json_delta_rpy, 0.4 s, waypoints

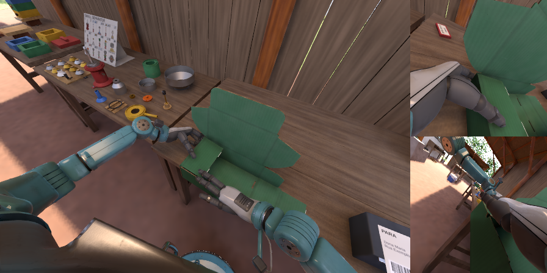R 315 43 827, 12 42 -90, 38 82 43, 29, tips 55 104 75, 26 143 97, 3 153 102. L 477 160 844, -27 -88 -39, -95 18 24, 71, tips 27 13 122, 16 -100 125, 6 -44 75. Base. Head 20 50. Camera 150 26 1332, 61 22 -76, 34 -94 0

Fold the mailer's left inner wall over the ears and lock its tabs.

{"right": {"position": {"x": 86.5, "y": -10.6, "z": 19.8}, "rotation": {"roll": -2.1, "pitch": 7.2, "yaw": -4.4}, "thumb": {"thumb_x": 0.8, "thumb_y": -0.6, "thumb_z": 0.4}, "middle": {"middle_x": -0.3, "middle_y": 0.5, "middle_z": -0.4}}, "left": {"position": {"x": -2.1, "y": -0.5, "z": -6.6}, "rotation": {"roll": 0.3, "pitch": -1.1, "yaw": -0.1}, "grip": 0.58, "thumb": {"thumb_x": -12.7, "thumb_y": -6.1, "thumb_z": 1.1}, "index": {"index_x": 0.0, "index_y": 5.5, "index_z": 0.7}, "middle": {"middle_x": 0.0, "middle_y": -0.1, "middle_z": 0.1}}, "base": {"forward": 0.2, "left": 0.0, "turn_left": 0.0}}
